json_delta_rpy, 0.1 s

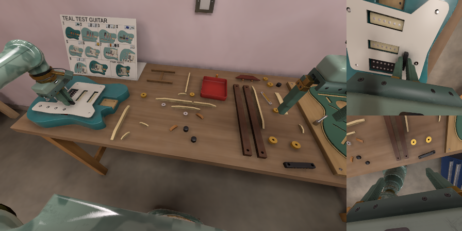R 393 -265 1120, 0 0 -100, 0 -100 0, 110. L 468 535 935, 1 0 -100, -100 0 -1, 10. Base. Head 10 52. Camera 143 13 1360, 61 11 -79, 17 -98 0

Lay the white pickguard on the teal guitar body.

{"left": {"position": {"x": 0.0, "y": -0.3, "z": -2.7}, "grip": 0.00}}
